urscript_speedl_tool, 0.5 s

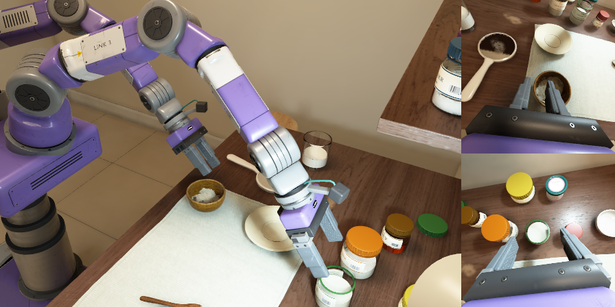R 188 582 516, 49 84 -24, -45 0 -89, 86. L -43 631 843, 60 69 -39, -51 -5 -86, 31. Camera 717, 1 57 82, 100 -2 0

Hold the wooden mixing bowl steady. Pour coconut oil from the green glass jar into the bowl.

speedl(in_tool([-0.013, -0.003, 0.039, 0.00, 0.00, 0.00]), a=5) # right
rq_move(22) # right
speedl(in_tool([-0.002, -0.005, 0.021, 0.00, 0.00, 0.00]), a=5) # left
rq_move(170) # left
